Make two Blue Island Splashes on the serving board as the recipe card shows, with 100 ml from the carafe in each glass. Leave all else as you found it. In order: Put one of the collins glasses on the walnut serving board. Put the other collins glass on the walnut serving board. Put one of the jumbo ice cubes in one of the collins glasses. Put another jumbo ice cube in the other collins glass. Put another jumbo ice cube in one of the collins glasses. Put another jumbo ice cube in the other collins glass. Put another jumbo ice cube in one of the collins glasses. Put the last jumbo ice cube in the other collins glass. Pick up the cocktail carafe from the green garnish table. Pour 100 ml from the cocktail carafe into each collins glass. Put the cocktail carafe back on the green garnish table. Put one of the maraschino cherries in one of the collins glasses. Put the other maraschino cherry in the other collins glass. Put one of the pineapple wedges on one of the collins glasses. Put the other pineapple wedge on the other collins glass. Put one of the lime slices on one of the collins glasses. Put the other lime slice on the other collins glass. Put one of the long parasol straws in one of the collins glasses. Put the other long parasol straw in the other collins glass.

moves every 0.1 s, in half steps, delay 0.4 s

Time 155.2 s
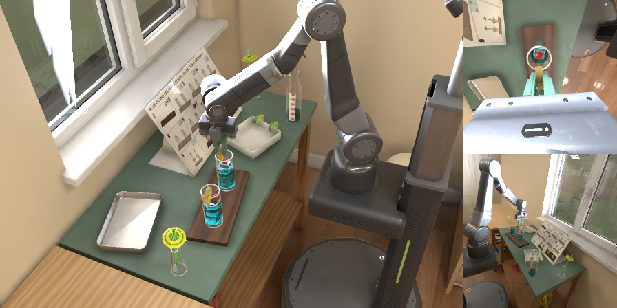C542 R478759536500600500597500476012e548641527

R500516502
R500520500
R502518500
R502510502
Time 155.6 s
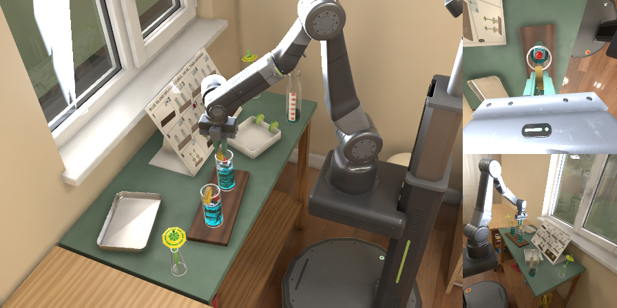C542 R478759536500600500597500476012e548641527

hold
hold
hold
hold
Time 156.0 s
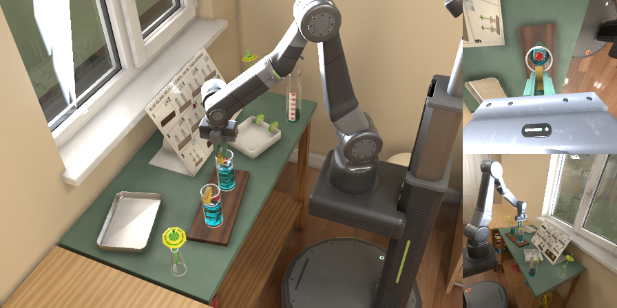C542 R478763536500600500597500476012e545642527

R502506500
R502512500
R502512502
R502510502
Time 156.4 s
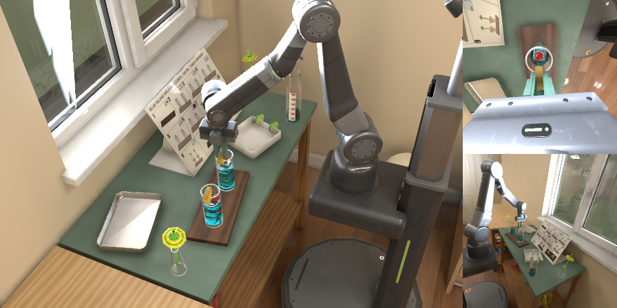C542 R478764537500600500597500476012e545642527

R502506502
R502502502500500500516
R502502502
hold
